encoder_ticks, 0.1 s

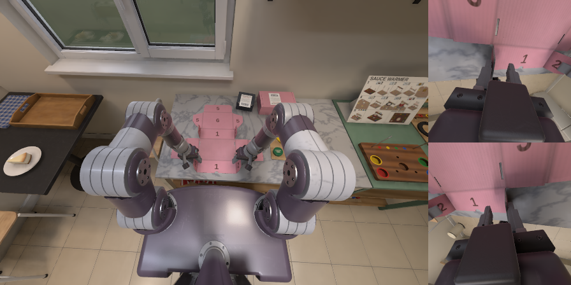R joints 1 18 72 80 61 22 -60, 351 -119 64, -1 33 -94, 0 -94 -33, 36. L joints -1 16 75 78 60 23 -57, 349 111 65, -1 -33 -94, 1 -94 33, 35. Torso joints 775. Base. Camera 9 2 855, 50 1 -86, 3 -100 0
2058,2252,2867,2953,2742,2302,1363,36,2040,2231,2897,2934,2734,2305,1395,35,775,0,0,2048

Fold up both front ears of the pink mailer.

1988,2260,2869,2944,2776,2279,1399,36,1968,2244,2892,2926,2762,2280,1439,35,775,0,0,2048
